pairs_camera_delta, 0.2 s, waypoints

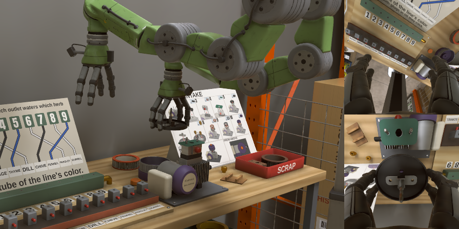R -7 29 1907, -6 97 22, -72 11 -69, 105, tips 19 -61 148, 18 60 147, -18 60 148, -18 -60 148. L -218 -52 1642, -5 98 21, 30 -18 93, 126, tips 18 74 147, 18 -74 147, -18 -74 147, -18 74 147. Base. Camera 635, 5 -98 -21

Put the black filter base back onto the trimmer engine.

R: position x=+39 y=+3 z=-39 rotation rx=-0.5 ry=+0.1 rz=-0.8 grip=-15 thumb thumb_x=+0 thumb_y=+15 thumb_z=+2 index index_x=+0 index_y=-25 index_z=+2 middle middle_x=+0 middle_y=-24 middle_z=+2 ring ring_x=+0 ring_y=+27 ring_z=+2 | L: position x=+0 y=+0 z=+0 rotation rx=+0.1 ry=+0.0 rz=+0.1 | base forward=+0 left=+0 turn_left=+0.0
